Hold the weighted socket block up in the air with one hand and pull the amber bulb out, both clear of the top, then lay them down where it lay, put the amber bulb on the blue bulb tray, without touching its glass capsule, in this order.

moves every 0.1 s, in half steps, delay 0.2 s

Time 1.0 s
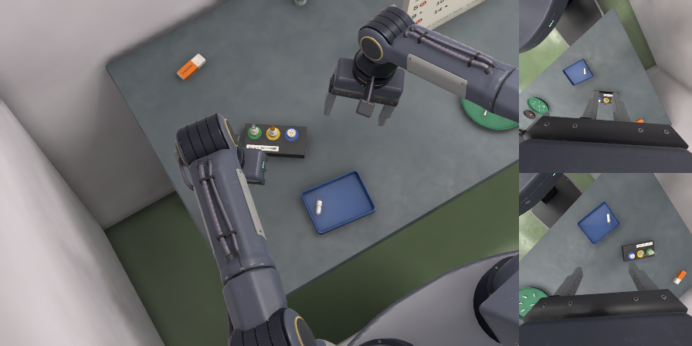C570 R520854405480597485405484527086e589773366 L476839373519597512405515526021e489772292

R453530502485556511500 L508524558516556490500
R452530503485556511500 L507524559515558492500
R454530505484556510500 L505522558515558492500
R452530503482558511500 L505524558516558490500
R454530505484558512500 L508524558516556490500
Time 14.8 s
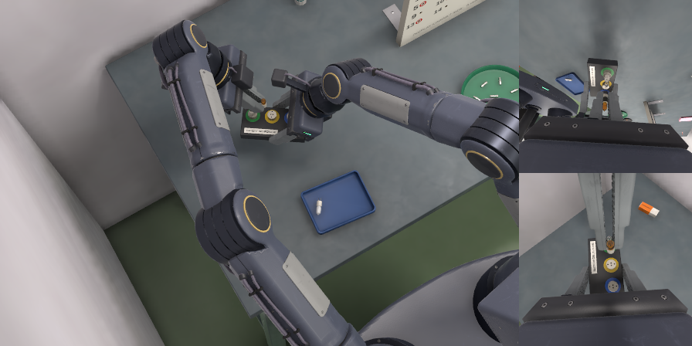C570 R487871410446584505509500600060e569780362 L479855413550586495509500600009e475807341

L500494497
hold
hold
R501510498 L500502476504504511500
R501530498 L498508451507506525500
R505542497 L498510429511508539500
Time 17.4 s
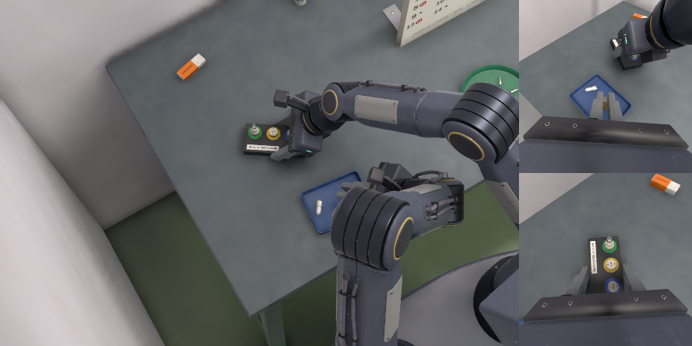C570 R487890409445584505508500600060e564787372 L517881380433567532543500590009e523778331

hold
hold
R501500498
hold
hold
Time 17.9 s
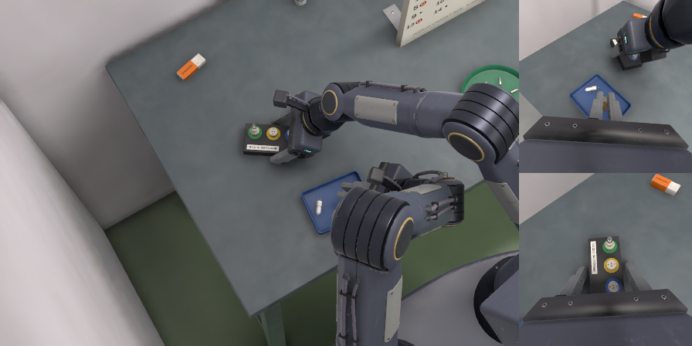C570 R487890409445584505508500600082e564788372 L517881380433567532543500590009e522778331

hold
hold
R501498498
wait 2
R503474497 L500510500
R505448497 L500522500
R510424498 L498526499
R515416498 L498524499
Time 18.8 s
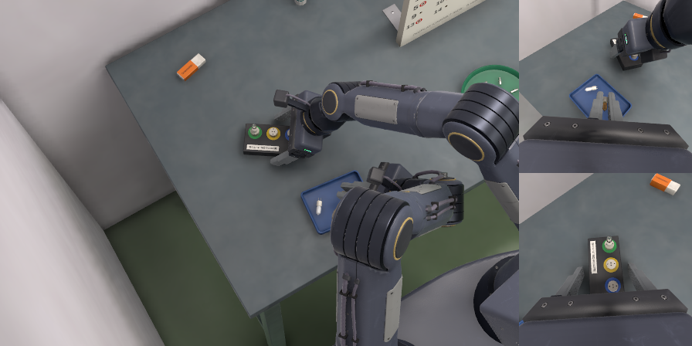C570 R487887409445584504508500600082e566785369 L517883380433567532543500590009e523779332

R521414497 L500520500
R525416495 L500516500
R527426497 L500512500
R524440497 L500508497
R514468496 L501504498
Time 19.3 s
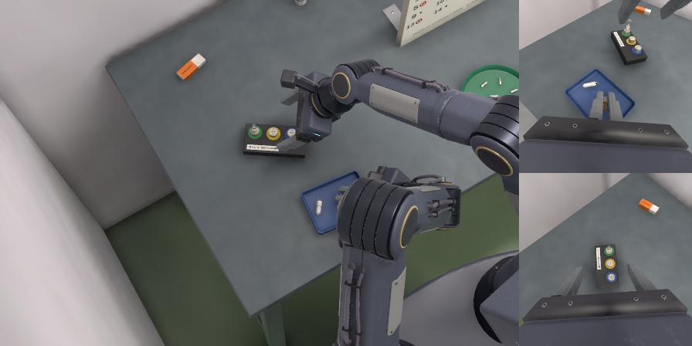C570 R492866409445584505508500600082e575776361 L517888380433567532543500590009e525782336

R505486497
hold
hold
hold
L500500497500500500515
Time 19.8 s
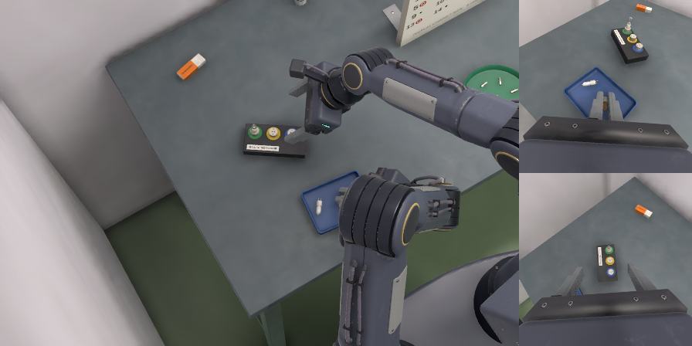C570 R494861409445584505508500600082e578775359 L517889380433567532543500590009e525782337

hold
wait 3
L500498500
hold
hold
hold
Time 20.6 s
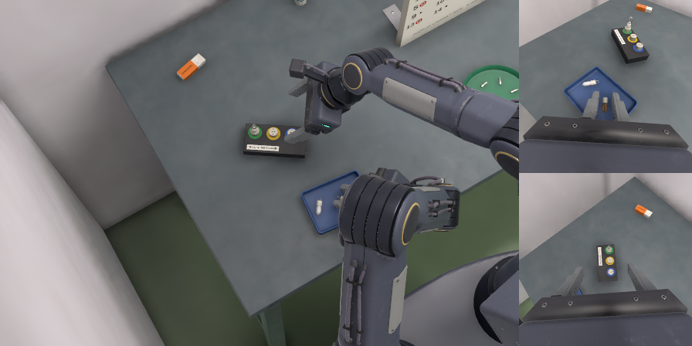C570 R494861409445584505508500600082e578775359 L517889380433567531543500590024e525782337

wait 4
L498476499
L496450499
L486426498
L473414500
L466418502
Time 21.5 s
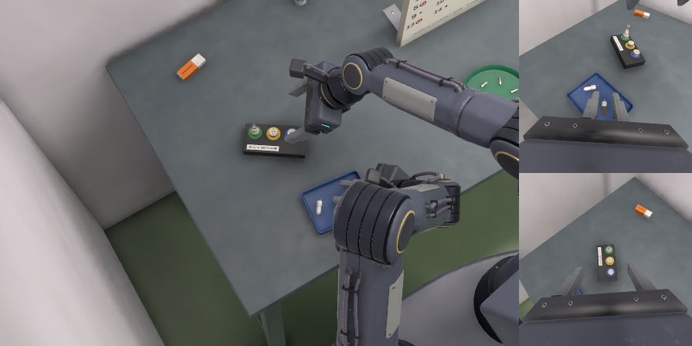C570 R494861409445584505508500600082e578775359 L515880380433567532543500590024e521778330

L466432502
L479460500
hold
hold
hold
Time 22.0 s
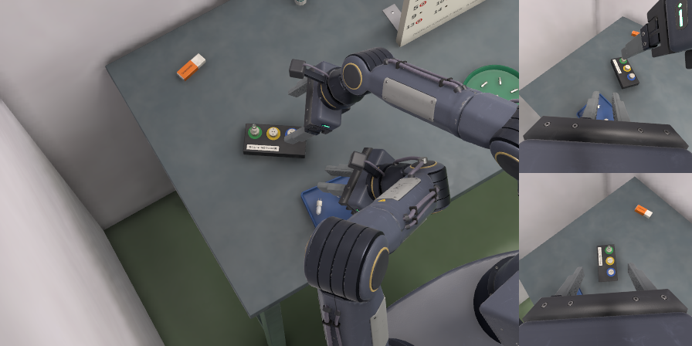C570 R494861409445584505508500600082e578775359 L509867381433567531543500590024e513772319

hold
hold
hold
hold
hold
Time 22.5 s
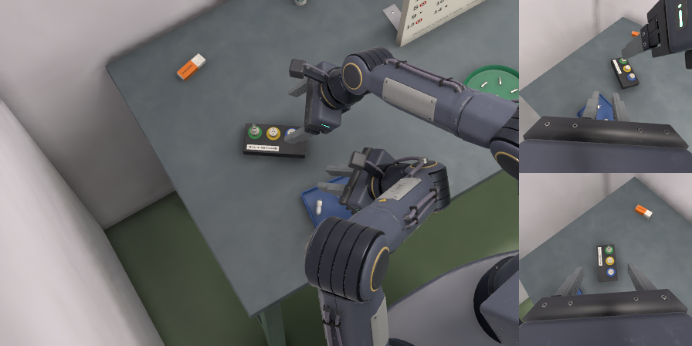C570 R494861409445584505508500600082e578775359 L509867381433567531543500590024e514772319

hold
hold
hold
hold
hold
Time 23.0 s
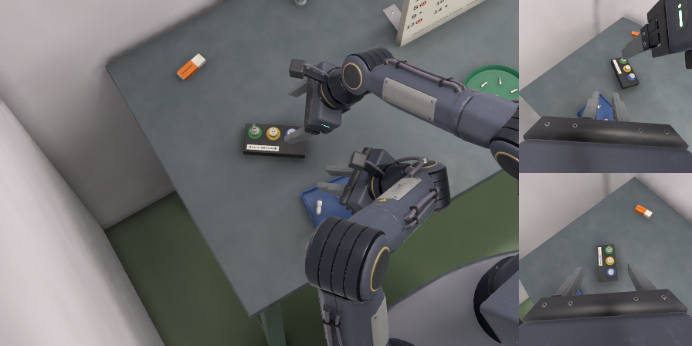C570 R494861409445584505508500600082e578775359 L509867381433567531543500590024e514773319

done
